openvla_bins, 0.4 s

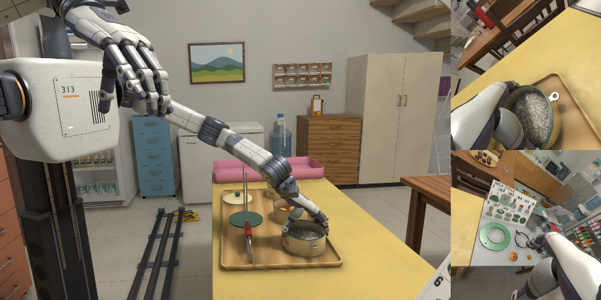R -136 -64 415, 4 97 23, 90 7 -44, 96, tips 15 -12 123, 21 106 124, 4 106 125, -13 107 122, -28 104 102. L 237 255 860, -7 98 21, -99 -3 -16, 96, tips 16 14 120, 21 -117 116, 3 -117 119, -13 -115 117, -28 -110 98. Base. Camera 503, -4 -97 -23

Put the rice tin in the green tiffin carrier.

128 128 128 128 128 128 255 128 128 128 128 128 128 128 128 128 128 128 128 128 128 128 128 119 126 128 128 128 255 127 127 127 128 129 128 128 128 128 128 128 128 128 128 128 128 128 128
